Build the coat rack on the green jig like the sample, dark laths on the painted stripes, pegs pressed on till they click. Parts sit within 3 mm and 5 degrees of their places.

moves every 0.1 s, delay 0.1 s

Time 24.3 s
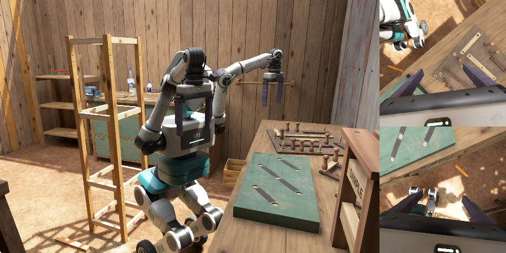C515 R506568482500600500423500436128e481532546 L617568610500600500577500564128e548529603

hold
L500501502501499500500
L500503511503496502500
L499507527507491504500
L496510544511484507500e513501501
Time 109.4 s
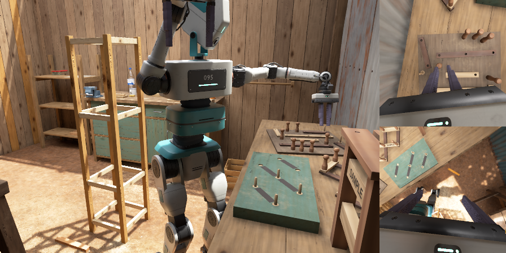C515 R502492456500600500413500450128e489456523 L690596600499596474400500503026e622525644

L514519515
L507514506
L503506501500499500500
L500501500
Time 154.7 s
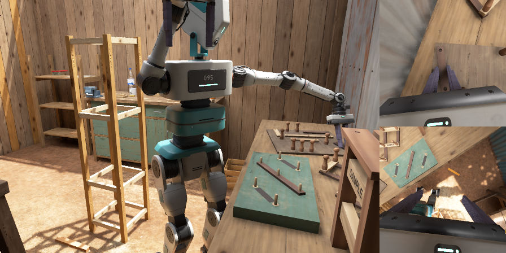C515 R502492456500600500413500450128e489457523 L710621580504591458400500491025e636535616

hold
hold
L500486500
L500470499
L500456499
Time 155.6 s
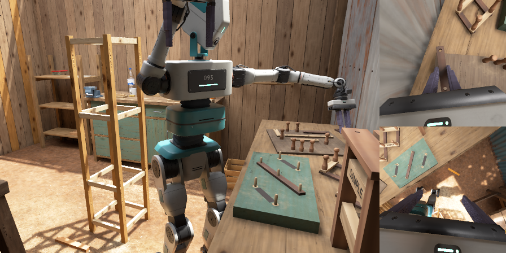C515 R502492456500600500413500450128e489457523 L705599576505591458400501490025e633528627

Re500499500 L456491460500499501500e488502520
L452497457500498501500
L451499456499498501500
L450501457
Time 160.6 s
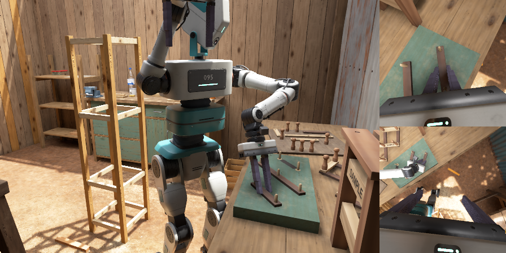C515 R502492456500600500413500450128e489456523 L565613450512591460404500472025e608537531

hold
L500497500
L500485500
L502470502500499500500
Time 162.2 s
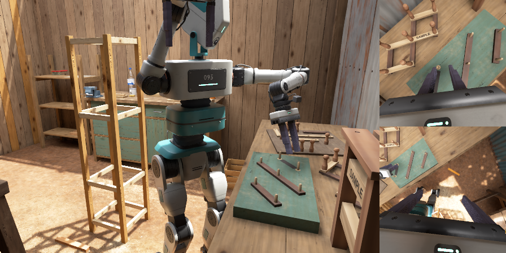C515 R502492456500600500413500450128e489456523 L610596501521592468417499444040e639526579

L541501554502490501500e499501567
L541501554502490501500
L540500555502491501500
L539500555502491501500
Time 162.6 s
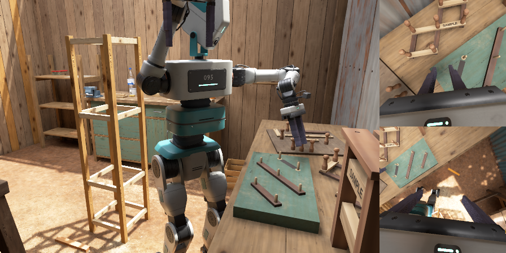C515 R502492456500600500413500450128e489456523 L627596524524593473426499432040e639526609

L539500555502491500500
L538501556502491500500
L537501556502490501500e467505550
L538500556501490501500e466506543
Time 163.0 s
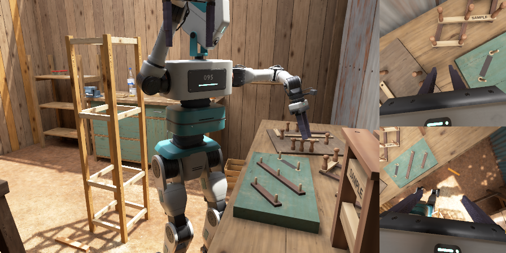C515 R502492456500600500413500450128e489456523 L642596546526594477435500424040e627528636

L537500557501491501500e466506536
L536500558502491501500
L535500557501491501500
L534501557501490501500e474502520
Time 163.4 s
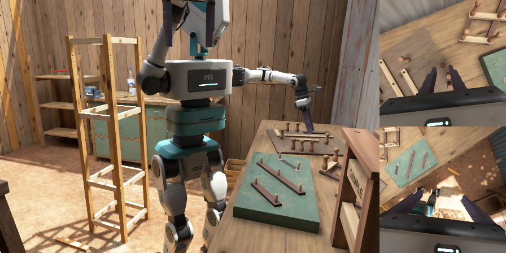C515 R502492456500600500413500450128e489456523 L660596574526595483447499415040e612530653

L534501558501490501500e478502516
L533500558502491500500e483501511
L533499559502491500500e488502507
L532499559501491501500e491501505
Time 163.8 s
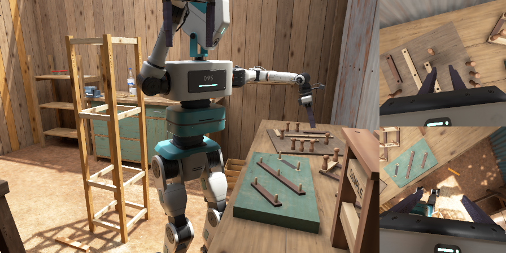C515 R502492456500600500413500450128e489457523 L672596596527595487458500409040e602531660

L531501560501491501500e496501502
L531501559501491501500
L530501560501491501500
L529501558501491500500e507501496
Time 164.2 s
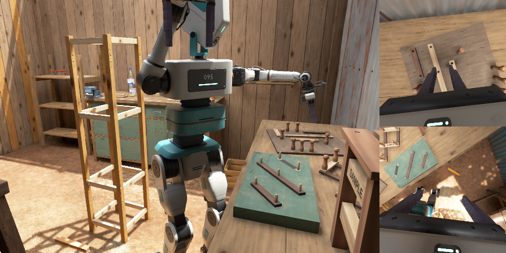C515 R502492456500600500413500450128e489456523 L687596626526596492472499404040e600531661

L526504553501491500500e512505493
L522509545501493500500
L515516530501495500500
L509519516
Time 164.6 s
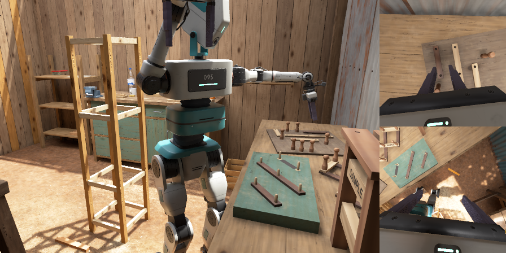C515 R502492456500600500413500450128e489456523 L696598646525597494483499402040e605532658

L505512506
hold
hold
hold
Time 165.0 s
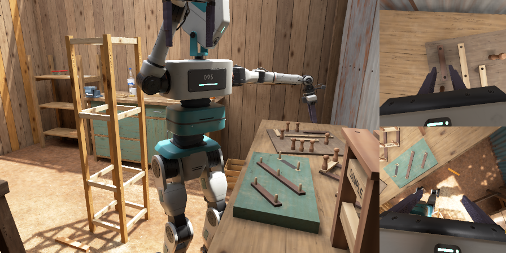C515 R502492456500600500413500450128e489456523 L699603650526597496485500401040e607533657

hold
L500502500
L504514500500499500500
L508528499500498500500
L509534498
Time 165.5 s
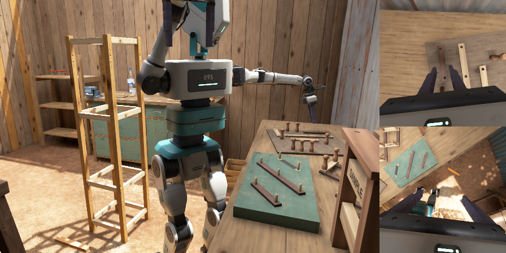C515 R502492456500600500413500450128e489456523 L699606650526597496485500401040e607533656

L509532499e510511490
L507524499
L504516499
L502508500
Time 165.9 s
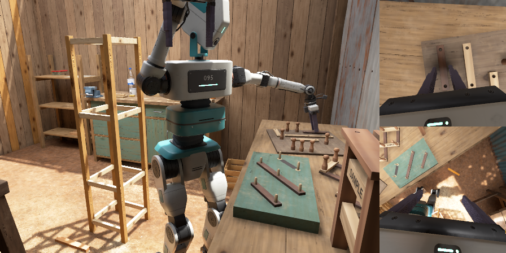C515 R502492456500600500413500450128e489457523 L703619650526597496486500401040e612537652

hold
L500500500
L500500499500500500460
hold
L500500500
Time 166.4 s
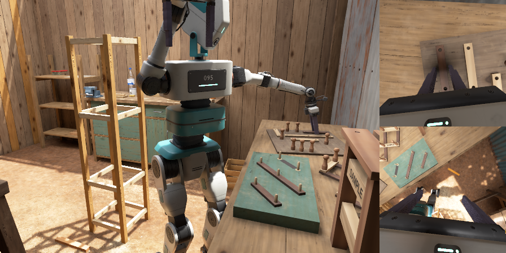C515 R502492456500600500413500450128e489457523 L704621650526597496486500401040e613538651

hold
hold
hold
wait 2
L500487500
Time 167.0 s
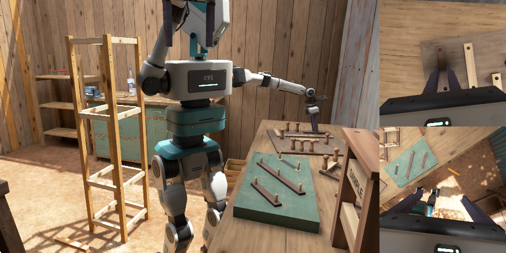C515 R502492456500600500413500450128e489457523 L704621650526597496486500401025e613538651

L500471500
L499458500
L497453496500501500500e493489507
L488458480500505500500e489494510
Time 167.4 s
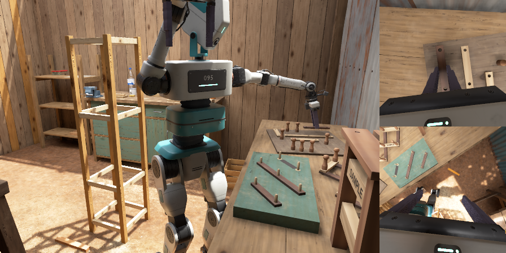C515 R502492456500600500413500450128e489457523 L703610650526597496486500401025e612534653

L477469462500509500500e484496513
L469482451500511500500e483496513
L466493446500512501500e485498510
L465499444499513501500e489501507
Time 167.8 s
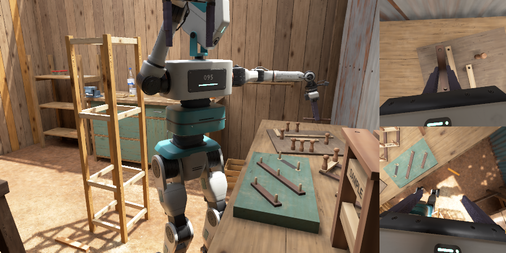C515 R502492456500600500413500450128e489456523 L695596636526596494475501403025e605531658

L464501444499514501500e493502504
L464501445499513501500e498500501
L464501445499513501500e500499500
L463501444499513501500e505500497
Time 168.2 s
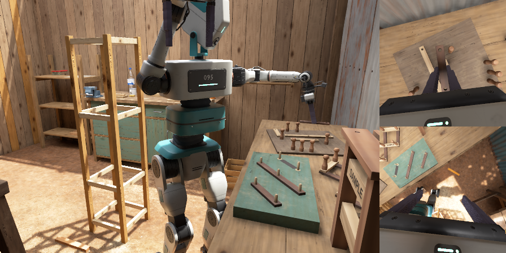C515 R502492456500600500413500450128e489456523 L682595615525596490459501409025e601531660

L463501444499513501500e510498494
L462501446500513501500e514499491
L462500446500514501500e517501489
L463500447499514501500
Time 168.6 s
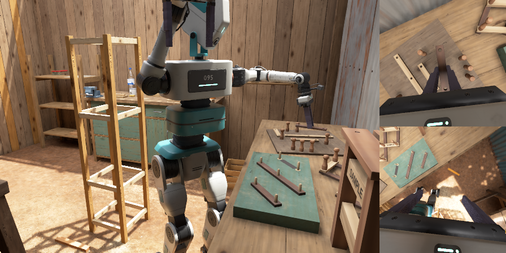C515 R502492456500600500413500450128e489457523 L664596588522597485441501419025e605531658

L463501447499513501500
L462501447500513501500
L462500447500513500500
L462500448499513500500
